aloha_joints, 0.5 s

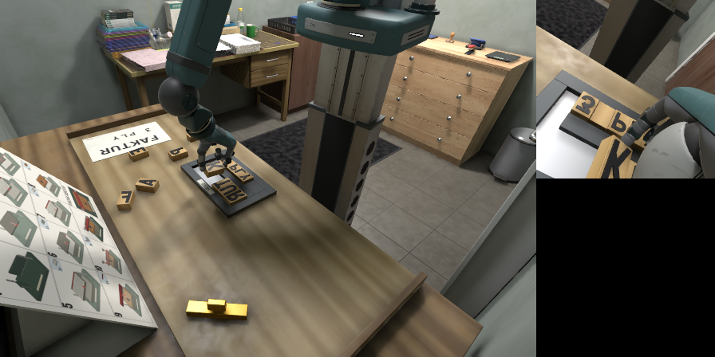R joints 2 71 81 57 -162, 506 -41 78, 11 -19 -97, -94 28 -17, 30, tips 15 15 125, 16 76 125, 7 45 64. Torso joints 892. Camera 894 470 534, -60 -51 -62, -67 74 4
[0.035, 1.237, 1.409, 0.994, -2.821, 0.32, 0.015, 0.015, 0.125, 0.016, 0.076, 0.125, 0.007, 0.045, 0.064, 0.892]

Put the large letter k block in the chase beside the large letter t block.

[0.031, 1.241, 1.422, 0.958, -2.830, 0.16, 0.015, 0.021, 0.123, 0.016, 0.070, 0.125, 0.007, 0.045, 0.064, 0.892]
